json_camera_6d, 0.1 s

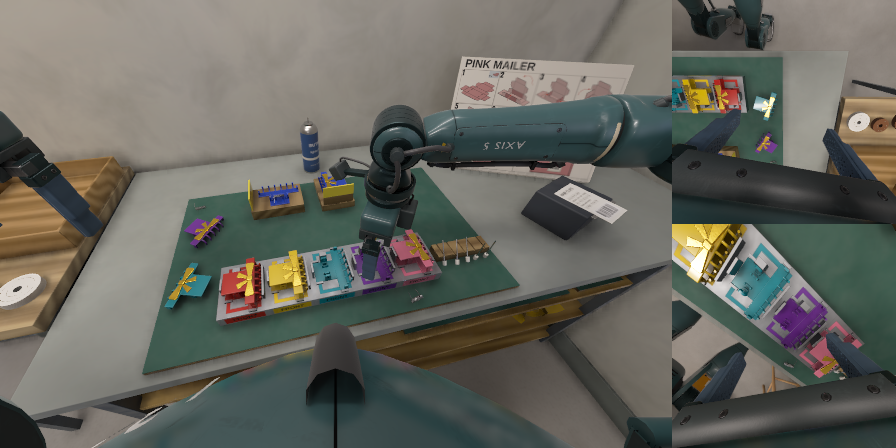R 76 42 453, 1 69 72, 37 -67 64, 107. L -343 0 286, 0 70 72, -100 0 0, 110. Base. Head 0 46. Camera 1310, 0 -70 -72
{"right": {"position": [0.076, 0.042, 0.453], "rotation": [-0.928, -0.261, 0.266, 0.372, -0.671, 0.641], "gripper": 0.107}, "left": {"position": [-0.343, 0.000, 0.286], "rotation": [0.002, 0.717, -0.697, -1.000, 0.001, -0.002], "gripper": 0.110}, "base": [0.000, 0.000, 0.000], "head": [-0.001, 0.800]}

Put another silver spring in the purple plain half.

{"right": {"position": [0.083, 0.044, 0.451], "rotation": [-0.951, -0.215, 0.221, 0.308, -0.688, 0.657], "gripper": 0.068}, "left": {"position": [-0.343, 0.000, 0.286], "rotation": [0.002, 0.717, -0.697, -1.000, 0.001, -0.002], "gripper": 0.110}, "base": [0.000, 0.000, 0.000], "head": [0.000, 0.800]}
